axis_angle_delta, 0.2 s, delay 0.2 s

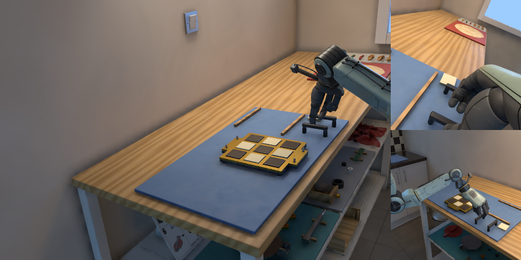R 515 -257 81, 26 0 -96, 1 -100 0, 30, tips 19 31 149, 31 80 150, 8 81 150, -13 48 80. Camera 101 884 559, 58 -71 -39, -79 -60 -9

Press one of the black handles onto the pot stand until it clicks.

position: -0.1 0.0 -1.9; rotation: -0.06 -0.02 1.00 0.5; gripper: 3.0; thumb: 0.0 0.0 0.0; index: 0.0 0.0 0.0; middle: 0.0 0.0 0.0; ring: 0.0 0.0 0.0
